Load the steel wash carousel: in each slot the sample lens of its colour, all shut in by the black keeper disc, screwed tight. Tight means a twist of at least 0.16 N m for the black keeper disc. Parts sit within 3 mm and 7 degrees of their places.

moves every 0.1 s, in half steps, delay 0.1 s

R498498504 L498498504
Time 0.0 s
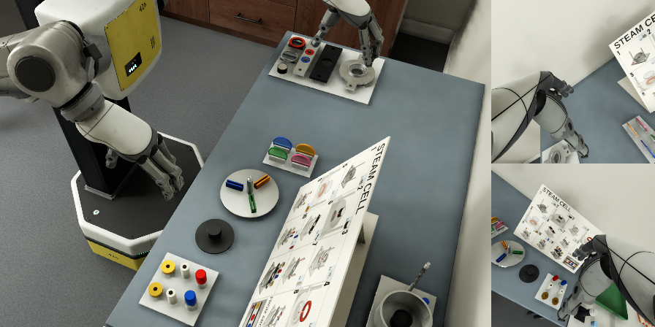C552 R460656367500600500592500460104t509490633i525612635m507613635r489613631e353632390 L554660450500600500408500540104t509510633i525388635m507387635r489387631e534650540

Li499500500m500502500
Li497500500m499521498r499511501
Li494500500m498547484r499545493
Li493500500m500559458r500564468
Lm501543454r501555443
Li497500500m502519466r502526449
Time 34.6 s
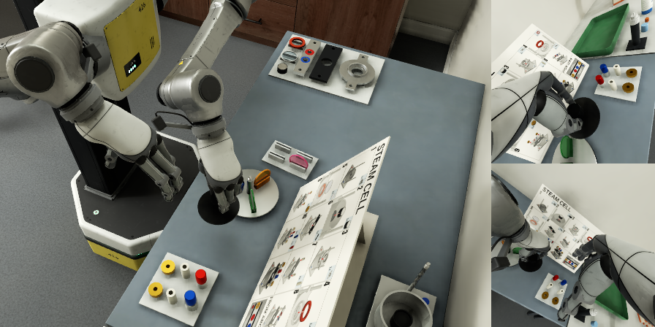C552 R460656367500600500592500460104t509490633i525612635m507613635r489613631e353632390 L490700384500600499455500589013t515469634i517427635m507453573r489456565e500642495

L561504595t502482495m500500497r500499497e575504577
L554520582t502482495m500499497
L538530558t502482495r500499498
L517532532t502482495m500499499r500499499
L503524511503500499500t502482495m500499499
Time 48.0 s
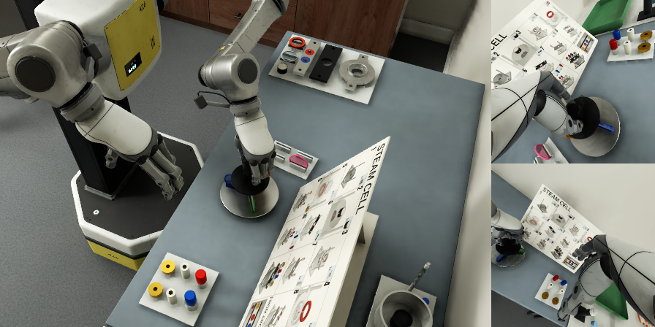C552 R460656367500600500592500460104t509490633i525612635m507613635r489613631e353632390 L506711406499600501456499590015t515471635i516427636m507453580r489457571e523653515

L499500502500514500500t502474491i504530489r500500497
L498500504500528500500t503470489i506533487m500500496r500500497
L498500504500538500500t503469489i506532487m500500497r500500497
L498500504500542500500t503470489m500500497r500500497
L498500504500544500500t503470489m500500497r500500497
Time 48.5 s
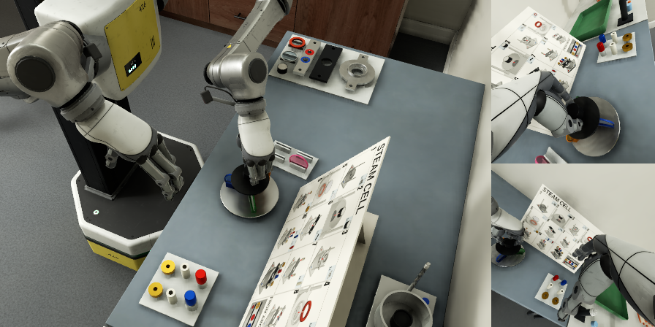C552 R460656367500600500592500460104t509490633i525612635m507613635r489613631e353632390 L506711406500600501479499598013t515470634i516429635m507453576r489456567e525655517

L498500504500542500500t503471489m500500497r500500497
L498500504500542500500t502471489m500500497r500499497e504512502
L498500504500542500500t502471489m500500497r500499497
L498500504500542500500t502471489m500500497r500499497
L498500504499542502500t502471489m500500497r500499498
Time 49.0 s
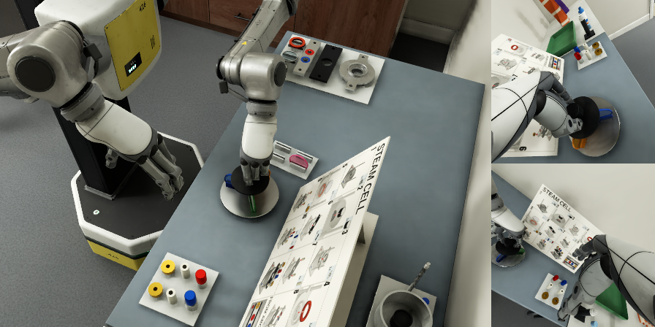C552 R460656367500600500592500460104t509490633i525612635m507613635r489613631e353632390 L506711406501600501513499599013t515469634i516429636m507452571r489456563e526657518

L498500504500544500500t502471489m500499497
L498500504502542501500t502471489r500498499
L498500504502528501500t502471490
L498500504500512500500t502471490
Lt502471489
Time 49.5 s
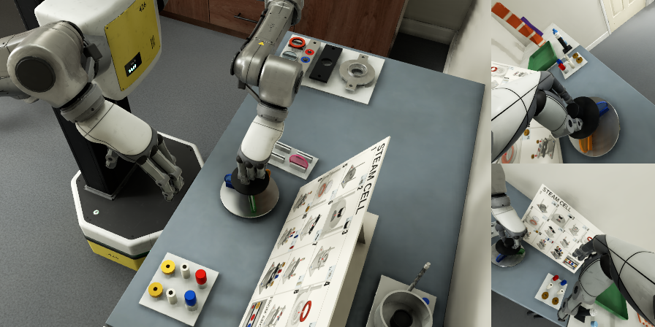C552 R460656367500600500592500460104t509490633i525612635m507613635r489613631e353632390 L506711406500600501543499590013t515469634i516428636m507451568r489453560e526664515

Lt502471489
L498500504500504500500t501471489
L498500504500516500500t501471490
L498500504500530500500t501471490
L498500504501538498500t501472490i506533487
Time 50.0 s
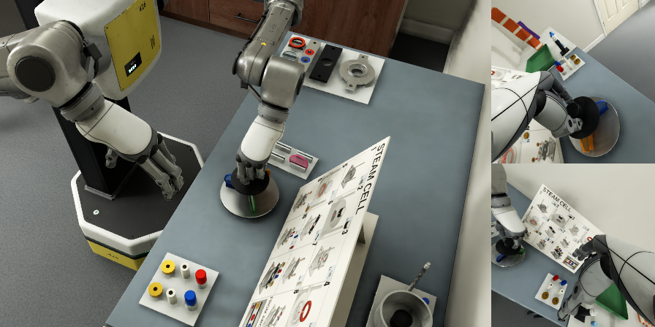C552 R460656367500600500592500460104t509490633i525612635m507613635r489613631e353632390 L506711406500600500549500587013t515469634i516428636m507451568r489453560e526665515

L498500504501540498500t501472490
L499498502500488500500t501472490
Lt501472490
Lt501470489
Lt501470489
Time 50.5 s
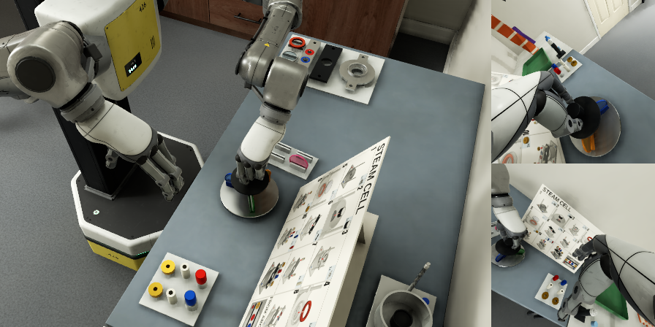C552 R460656367500600500592500460104t509490633i525612635m507613635r489613631e353632390 L506711406500600500552500585013t515470634i517429636m507451568r489453560e525667513

Lt501470489
L498498504t501470489
Lt501470489
Lt501470489
Lt501470489
Lt500480494i503522493
Lt500495499i501505499
Lt500501500i500499500
hold
Lt500501500
Li500500499
